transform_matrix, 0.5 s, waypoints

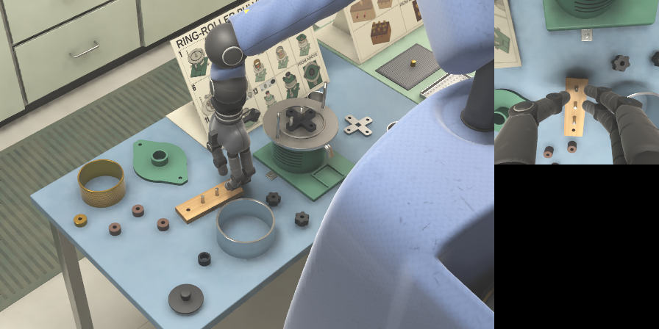R 717 -115 65, -1 0 -100, -100 -2 1, 22, tips 0 -23 177, 15 22 179, -15 21 178. Base. Camera -312 582 1360, 57 -41 -71, -58 -82 1
matrix: 0.022 -1.000 -0.005 0.717 -1.000 -0.022 0.005 -0.115 -0.005 0.005 -1.000 0.065; gripper: 0.022; thumb: 0.000 -0.023 0.177; index: 0.015 0.022 0.179; middle: -0.015 0.021 0.178
base: 0.000 0.000 0.000

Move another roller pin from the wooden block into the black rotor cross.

matrix: 0.022 -1.000 0.001 0.718 -1.000 -0.022 0.001 -0.115 -0.001 -0.001 -1.000 0.039; index: 0.015 0.023 0.178
